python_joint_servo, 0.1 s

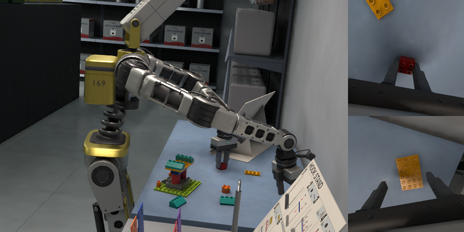R joints 74 41 -92 53 -89 58 -8, 601 -346 67, 24 9 -97, 33 -94 -1, 87. L joints 70 24 -99 86 -108 73 9, 442 87 19, 0 1 -100, -83 -56 0, 30. Torso joints 465. Base. Camera 90 -1806 675, 7 97 -23, 100 -5 7
right.servo_j([1.295, 0.721, -1.601, 0.923, -1.559, 1.021, -0.147])
right.gripper.move(0.087)
left.servo_j([1.223, 0.422, -1.721, 1.494, -1.881, 1.269, 0.163])
left.gripper.move(0.030)
torso.move(0.465)
base.move(0.000, 0.000, 0.000)

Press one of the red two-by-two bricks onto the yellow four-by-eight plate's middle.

right.servo_j([1.291, 0.705, -1.601, 0.888, -1.563, 1.011, -0.134])
left.servo_j([1.221, 0.422, -1.721, 1.492, -1.881, 1.266, 0.162])
left.gripper.move(0.020)
